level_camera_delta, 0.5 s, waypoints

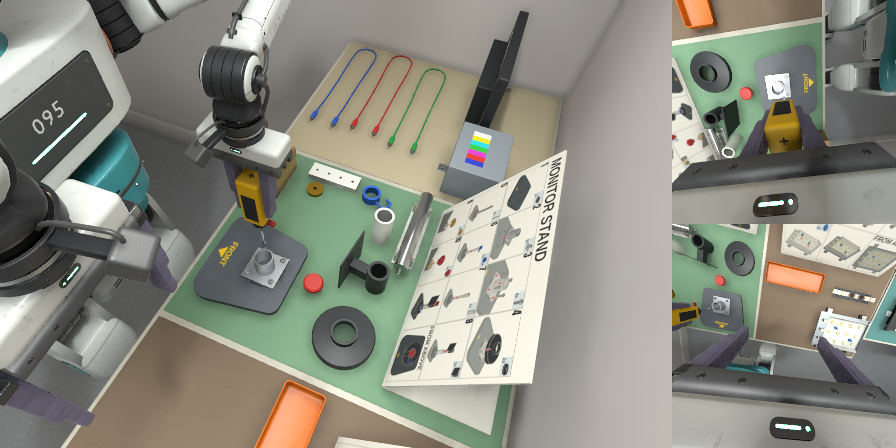R -191 412 143, 0 100 0, -33 0 -94, 128. L -113 585 446, 0 100 0, -93 0 37, 42. Base. Camera 770, 3 82 57, 100 -4 0

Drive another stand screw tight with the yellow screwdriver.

R500501500 L536501483500502501490
